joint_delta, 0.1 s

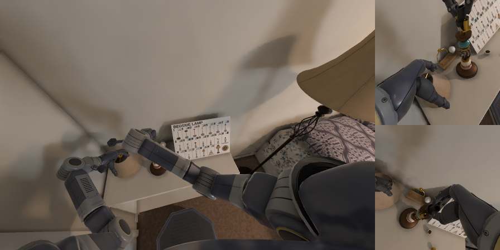R joints -36 37 -18 75 -21 -90 55, 492 109 328, 0 0 -100, 99 -11 0, 14, tips 12 30 124, 24 59 125, 7 60 125, -10 43 56, -22 42 51. L joints 15 14 17 83 33 -85 -53, 462 280 223, -9 -19 -98, -90 43 0, 96, tips 15 10 124, 24 -103 125, 6 -104 125, -10 -40 66, -22 -39 60. Torso joints 786. Base. Camera 108 -16 902, 62 -15 -77, -23 -97 0

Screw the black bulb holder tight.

R500502500498500499499486t502502500i500500500m500499500r500500500l501500500 L500500500499500500500479t501487501i500514501m500512500r500500499l501500499 B500500500
